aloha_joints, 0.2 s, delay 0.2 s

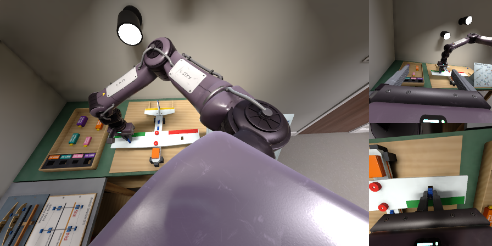R joints 94 20 -123 77 -59 10 -162, 541 -130 115, 0 0 -100, 76 65 0, 11. L joints -33 67 44 93 -60 61 -136, 449 398 402, 48 -88 -7, -87 -48 11, 110. Torso joints 828. Base. Head -53 55. Camera 99 -55 729, 34 -46 -82, -80 -60 0
[-0.573, 1.161, 0.775, 1.628, -1.045, 1.057, -2.376, 1.00, 1.637, 0.348, -2.148, 1.341, -1.035, 0.180, -2.828, 0.10, 0.828, 0.000, 0.000, 0.000, -0.930, 0.958]

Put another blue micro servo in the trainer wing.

[-0.573, 1.161, 0.775, 1.628, -1.044, 1.058, -2.376, 1.00, 1.627, 0.343, -2.151, 1.332, -1.028, 0.176, -2.829, 0.00, 0.828, 0.000, 0.000, 0.000, -0.929, 0.958]
